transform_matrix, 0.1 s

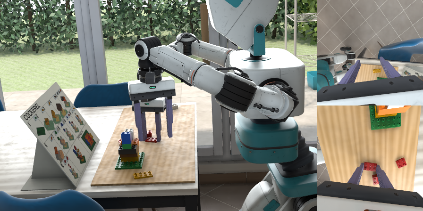R 452 -197 22, 0 0 -100, 95 -32 0, 47. L 424 280 220, 0 0 -100, 99 16 0, 76. Base. Camera 387 1606 733, 1 -95 -30, -100 1 -7
right matrix: 0.317 0.949 -0.001 0.452 0.949 -0.317 -0.001 -0.197 -0.002 -0.001 -1.000 0.022; gripper: 0.047
left matrix: -0.161 0.987 0.000 0.424 0.987 0.161 0.000 0.280 0.000 0.000 -1.000 0.220; gripper: 0.076
base: 0.000 0.000 0.000

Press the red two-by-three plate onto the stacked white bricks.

right matrix: 0.317 0.949 -0.001 0.452 0.949 -0.317 -0.002 -0.197 -0.002 -0.001 -1.000 0.022; gripper: 0.037
